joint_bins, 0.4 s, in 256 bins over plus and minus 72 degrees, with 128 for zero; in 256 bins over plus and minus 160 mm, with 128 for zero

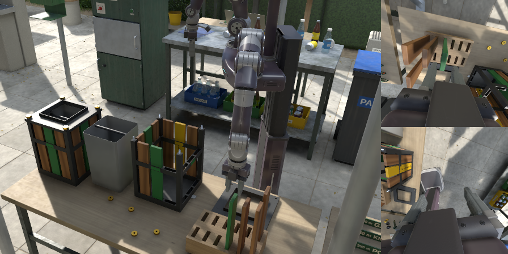R joints 22 8 18 131 0 23 -22, 301 -283 618, 0 0 -100, 0 -100 0, 94. L joints 79 58 32 63 -1 27 -15, 147 624 388, -1 -1 -100, 89 -45 0, 37. Torso joints 969. Base. Camera 347 1718 1323, -2 -86 -51, -100 1 2

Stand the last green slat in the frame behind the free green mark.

128 128 128 128 128 128 128 255 128 152 123 111 129 125 127 101 128 128 128 128
